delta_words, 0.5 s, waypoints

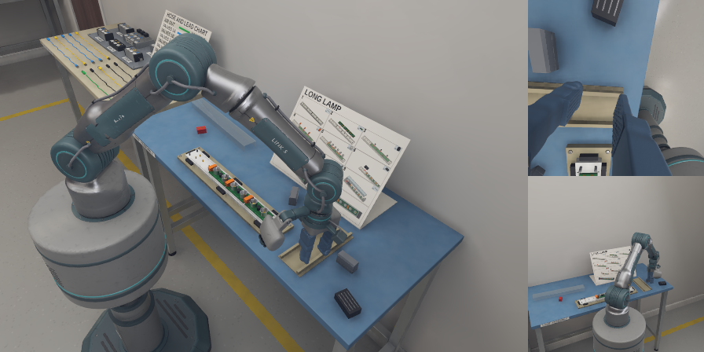R 117 780 619, -9 100 -3, -88 -9 -47, 44. Base. Camera 853, 1 64 77, 100 -1 0

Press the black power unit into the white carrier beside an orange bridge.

R right 71 down 22 near 98 cw 4 tipright 1 B500500500
